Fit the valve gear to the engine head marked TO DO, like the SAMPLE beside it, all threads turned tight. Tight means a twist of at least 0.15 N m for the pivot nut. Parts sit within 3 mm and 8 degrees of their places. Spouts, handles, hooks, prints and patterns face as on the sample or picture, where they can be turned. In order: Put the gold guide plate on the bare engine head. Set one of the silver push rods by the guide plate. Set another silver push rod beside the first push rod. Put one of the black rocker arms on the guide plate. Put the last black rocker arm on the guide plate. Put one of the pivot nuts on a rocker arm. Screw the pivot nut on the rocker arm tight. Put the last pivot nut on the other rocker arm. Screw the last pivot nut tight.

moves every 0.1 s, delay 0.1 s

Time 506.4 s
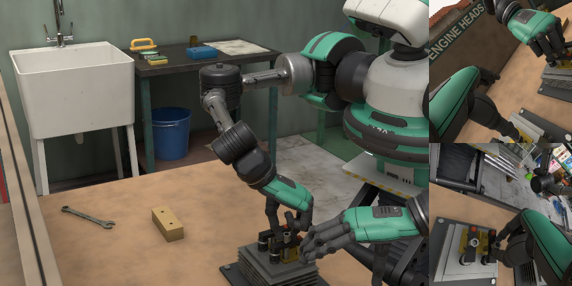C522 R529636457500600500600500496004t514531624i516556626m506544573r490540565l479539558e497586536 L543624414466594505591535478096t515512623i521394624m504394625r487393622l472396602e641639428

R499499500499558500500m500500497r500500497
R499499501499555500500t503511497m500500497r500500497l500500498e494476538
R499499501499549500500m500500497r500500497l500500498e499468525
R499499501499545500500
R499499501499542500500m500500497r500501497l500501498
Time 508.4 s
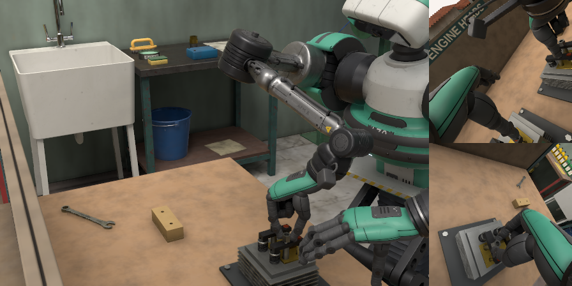C522 R528636457501600500415501553004t515532624i516557626m506545562r490543556l478542551e514563515 L543624414466594505591535478096t515512623i521394624m504394625r487393622l472396602e641638428

R501500501t500498500i500501500
R500499501500502500500t500497500i500501499
R500500500t500496500i500502499
Rt500494500i499510499m500500502r500499502l500499501
Rt500497500i499508499m500499507r500498506l501498506
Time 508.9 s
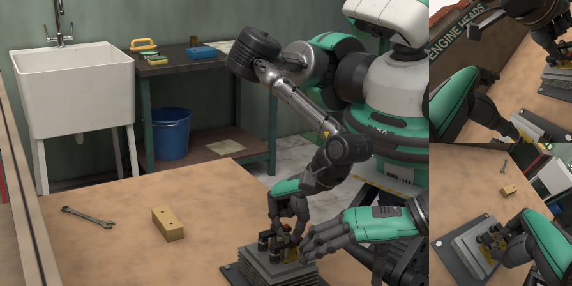C522 R528636458500600500423500564010t515528624i516561626m506545563r490543556l478542551e515563514 L543624414466594505591535478096t515512623i521394624m504394625r487393622l472396602e641639428

Rt500500501i500505500m500499505r500498504l500499504
R500500500500495500500t500502500i499500500m500499507r500497504l500499503
R500499500500487500500i500499500m500500505r500498504l501498503
R499499500500473500500m500500505l501499503
R499499500500457500500e490484519
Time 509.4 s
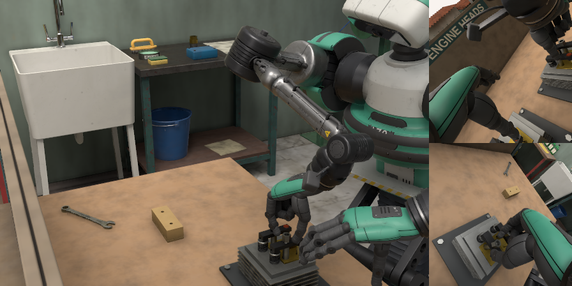C522 R528636457500600500416500555013t515527624i515567625m507543572r490539563l479538557e514562516 L543624414466594505591535478096t515512623i521394624m504394625r487393622l472396602e641639428

R499499500500447500500r500500502l500500501
R500499500499443501500r500501502l500500501
R500500500499443500500l500500501e478490540
R500499500500443500500
R500499500500443500500e479498546
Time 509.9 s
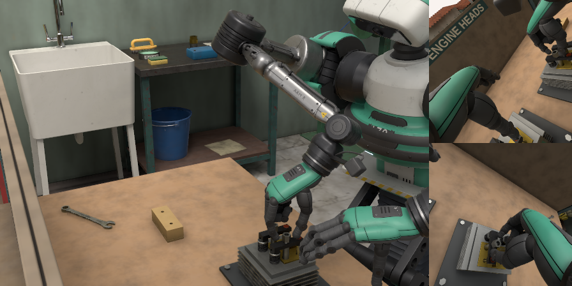C522 R528636457501600500406500465013t515527624i515567625m507543574r490540566l478539559e505555533 L543624414466594505591535478096t515512623i521394624m504394625r487393622l472396602e641639428

R500499500500443500500
R500500500500443500500e482507546
R500501500500444500500e487507539
R500500499499449499500e494500528
R499499499499456499500
